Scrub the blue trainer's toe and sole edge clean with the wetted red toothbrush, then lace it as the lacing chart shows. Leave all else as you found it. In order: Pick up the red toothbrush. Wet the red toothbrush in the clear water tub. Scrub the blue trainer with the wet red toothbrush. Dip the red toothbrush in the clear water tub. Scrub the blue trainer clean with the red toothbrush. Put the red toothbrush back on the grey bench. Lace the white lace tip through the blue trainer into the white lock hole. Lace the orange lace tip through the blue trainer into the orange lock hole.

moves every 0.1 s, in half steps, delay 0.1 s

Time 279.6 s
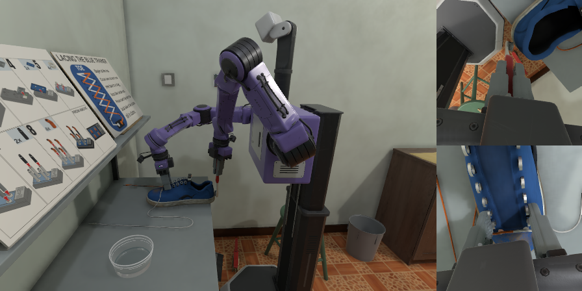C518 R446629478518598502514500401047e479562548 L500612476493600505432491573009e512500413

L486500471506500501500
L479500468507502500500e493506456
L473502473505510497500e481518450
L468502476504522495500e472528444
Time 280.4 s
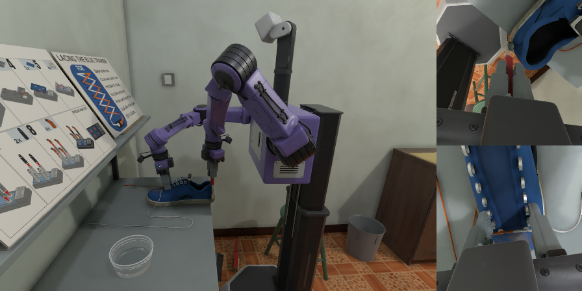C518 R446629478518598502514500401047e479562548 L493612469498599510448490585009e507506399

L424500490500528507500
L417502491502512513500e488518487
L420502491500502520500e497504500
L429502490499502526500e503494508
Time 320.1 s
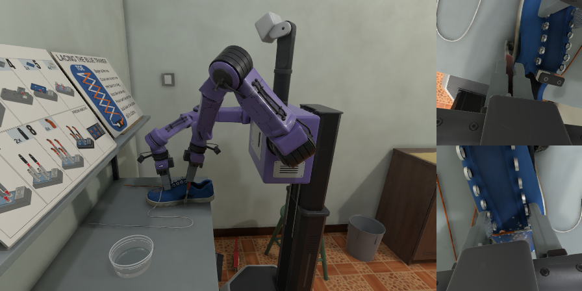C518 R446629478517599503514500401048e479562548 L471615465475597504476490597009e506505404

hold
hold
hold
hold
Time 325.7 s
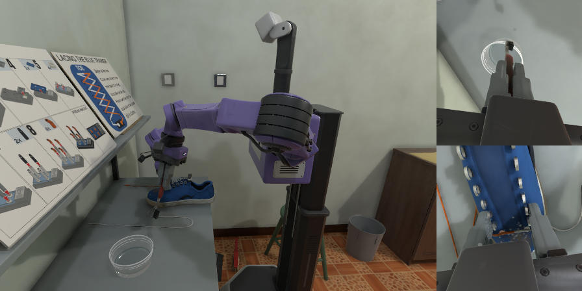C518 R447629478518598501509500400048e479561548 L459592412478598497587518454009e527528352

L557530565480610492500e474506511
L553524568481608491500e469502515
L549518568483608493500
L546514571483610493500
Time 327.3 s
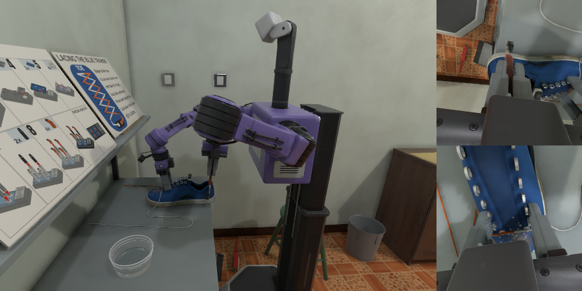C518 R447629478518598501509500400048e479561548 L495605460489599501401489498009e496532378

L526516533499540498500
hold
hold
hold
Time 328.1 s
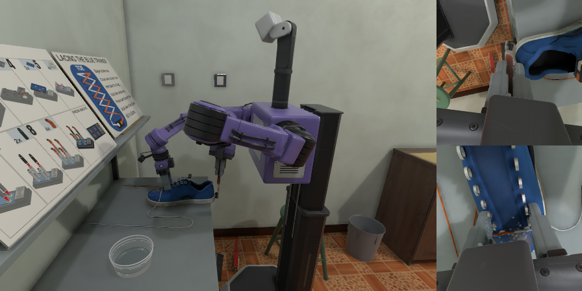C518 R447629478518598501509500400048e479561548 L502609468491600502405491530009e491536387

hold
hold
hold
L494518505
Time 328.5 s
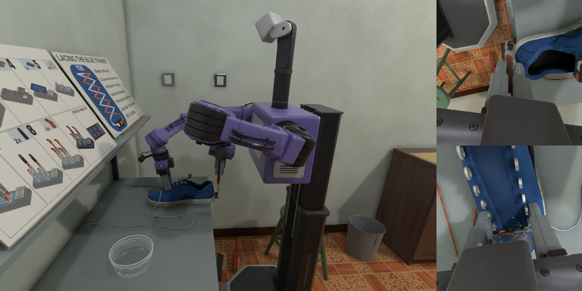C518 R447629478518598501509500400048e479561548 L501609468491600502405491530009e491536387

L490534510502502499500
L486534515
L484520519
L492508523498500501500
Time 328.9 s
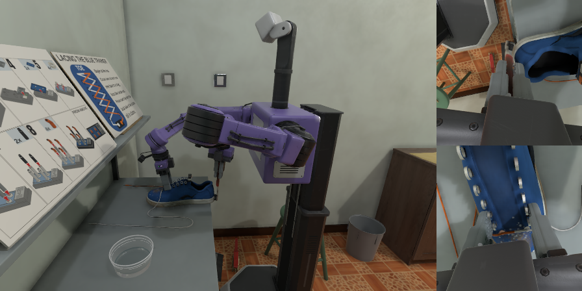C518 R447629478518598501509500400048e479561548 L500613469491600502405491531009e489538388

L501502529495500503500
L505500531
L505500531497498500500
L502498533498480497500
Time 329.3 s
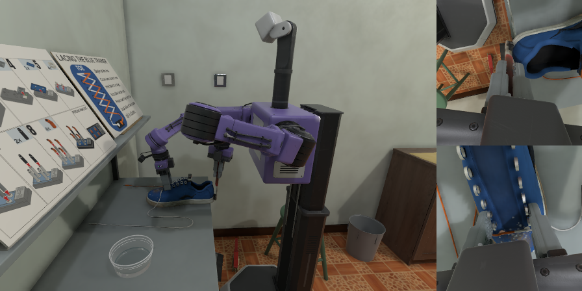C518 R447629478518598501509500400048e479561548 L500614474490599500405490531009e488537395

L500498537497458495500e496482552
L498500546492432496500e500470576
L495500551490418500500e507462589
L492502550491410504500e515456586
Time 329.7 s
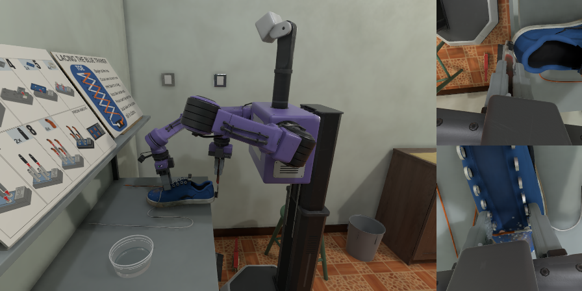C518 R447629478518598502509500400048e479561548 L501613480494600495401495512009e487534404

L488500545495408506500e520458572
L484502539500408510500e521462556
L479500532504410512500e521464544
L471500528503410510500e520470538
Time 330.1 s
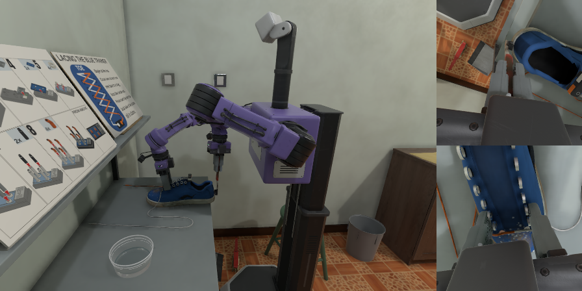C518 R447629478518598502509500400048e479561548 L500613488498599488409493459009e490528418

L464500526501412509500
L458500523499414506500
L454502518497416507500
L452502512497422510500
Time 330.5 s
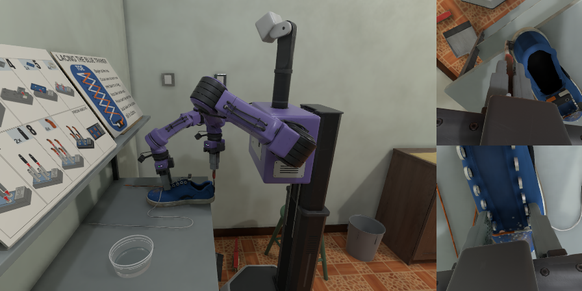C518 R447629478518598501509500400048e479561548 L495613493502599489442492419009e492524423

L452500505499432513500
L448502500498452521500
L443502499500472527500
L436504497499486533500e516484518
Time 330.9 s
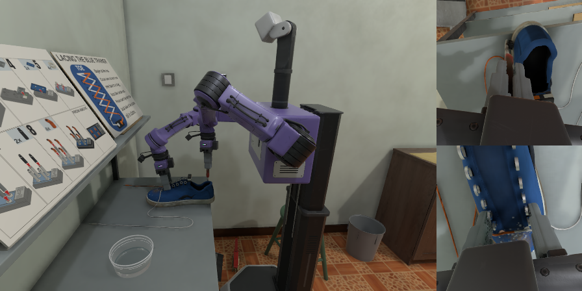C518 R446629478517598501508500400048e479561548 L488613495502599490481490402009e495520426

L437504498497494534500
L446504497499486530500
L458504496504478522500
R501510502 L474502494502480516500
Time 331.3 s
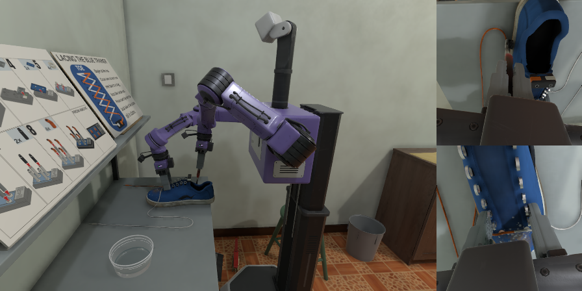C518 R446629478517598501508500400048e479561548 L478614495485598491491489401009e497518429

hold
hold
hold
L498502497
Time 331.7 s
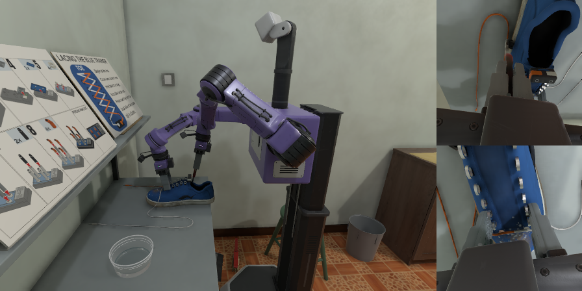C518 R446629478518598501508500400048e479561548 L475614495480598492501492400009e499516430

hold
L501502494498490501500
L507500493503470500500
L520498490504462495500
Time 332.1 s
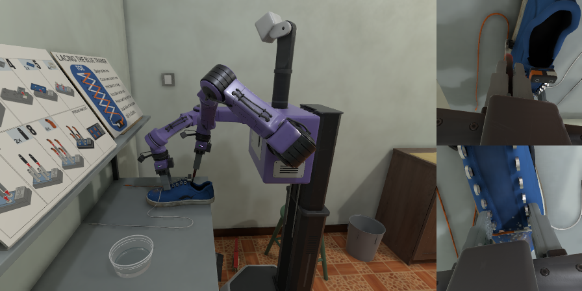C518 R446629478518598501508500400048e479561548 L475614495480598491502492400009e499516430

L540496491501470484500
L555496490496488474500
L560498491495500469500
L557500494493516470500
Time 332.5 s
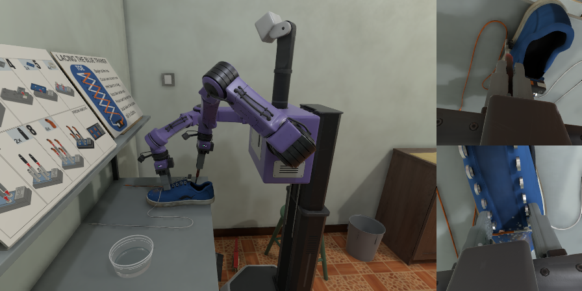C518 R446629477518598501508499400048e479561548 L480613495486599492518495402009e500514429

L551502495494538475500
L546500492496560484500e476526478
L543502489497576490500
L540502484499586496500
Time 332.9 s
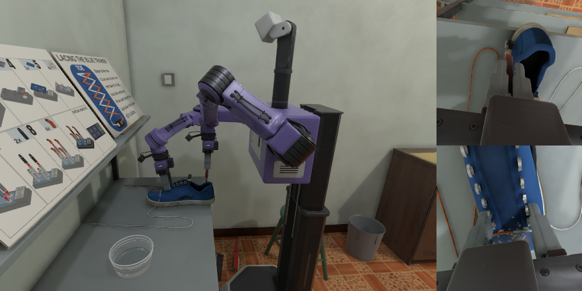C518 R446629477518598501508500400047e479561548 L489613494499599490500490401009e497517427

L538502480499590498500
L532500477498592497500
L527500473497594495500
L522500469497594492500e476532456
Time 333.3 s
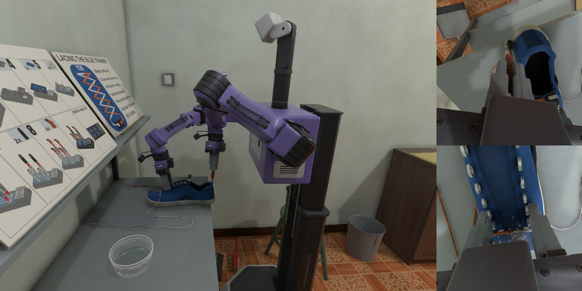C518 R446629477518598501508499400047e479561548 L496613491496599491450490414009e494520421

L516500464500594493500e474538447
L510500459503594493500e475542431
L506500454508594497500e479546416
L503502449508596501500e486548409
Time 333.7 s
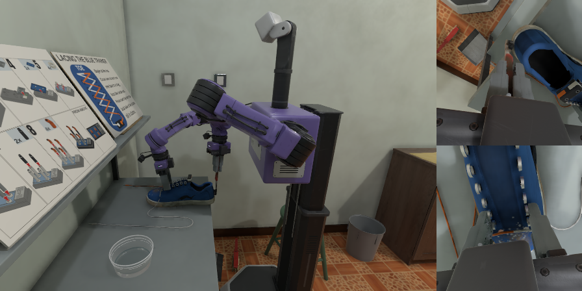C518 R446629477517598501508499400047e479561548 L500613485496600493412493454009e490526412

L500502448508596504500e492548410
L495502452503590508500e498542425
L489500461500578510500e502532444
L483502466499556508500
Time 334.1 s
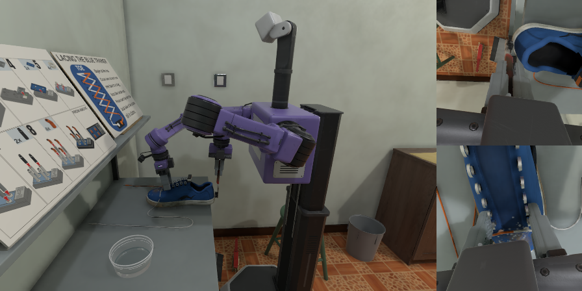C518 R446629477517598501508499400047e479561548 L501613477494600502400494508009e488535397

L471502467502532503500
hold
L492500499500502507500
L507500520495498511500
